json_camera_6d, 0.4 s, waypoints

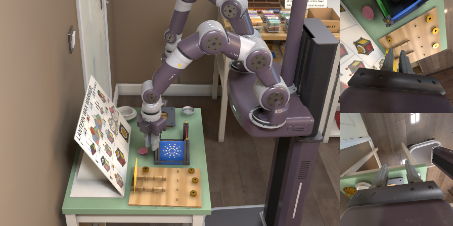R 11 -154 2203, -1 83 56, 100 1 1, 48. L -64 114 1728, 0 82 57, 77 36 -52, 19. Base. Camera 1213, 1 -83 -56
{"right": {"position": [0.011, -0.154, 2.203], "rotation": [-0.005, -0.560, 0.829, 1.000, 0.007, 0.011], "gripper": 0.048}, "left": {"position": [-0.064, 0.114, 1.728], "rotation": [0.638, -0.435, 0.636, 0.770, 0.364, -0.524], "gripper": 0.019}, "base": [0.000, 0.000, 0.000]}

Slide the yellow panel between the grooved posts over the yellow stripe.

{"right": {"position": [0.011, -0.154, 2.203], "rotation": [-0.005, -0.560, 0.829, 1.000, 0.006, 0.011], "gripper": 0.048}, "left": {"position": [-0.105, 0.133, 1.691], "rotation": [0.211, -0.549, 0.809, 0.977, 0.127, -0.169], "gripper": 0.019}, "base": [0.000, 0.000, 0.000]}
